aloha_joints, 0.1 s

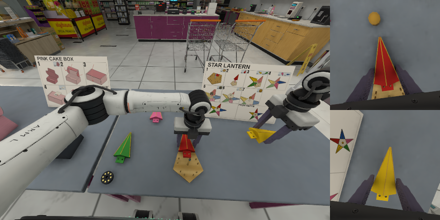R joints 113 72 -119 102 -85 82 -68, 428 -407 84, 0 0 -100, -99 -11 0, 62. L joints 80 -2 -92 83 -100 87 -95, 398 -85 19, 0 0 -100, -1 -100 0, 62. Torso joints 326. Base. Camera 151 4 497, 70 3 -72, 4 -100 0
[1.393, -0.029, -1.604, 1.453, -1.742, 1.522, -1.658, 0.48, 1.967, 1.254, -2.076, 1.787, -1.478, 1.425, -1.183, 0.48, 0.326, 0.000, 0.000, 0.000]

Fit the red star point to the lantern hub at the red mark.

[1.386, -0.029, -1.612, 1.450, -1.749, 1.514, -1.659, 0.45, 1.967, 1.254, -2.076, 1.787, -1.478, 1.425, -1.183, 0.45, 0.326, 0.000, 0.000, 0.000]
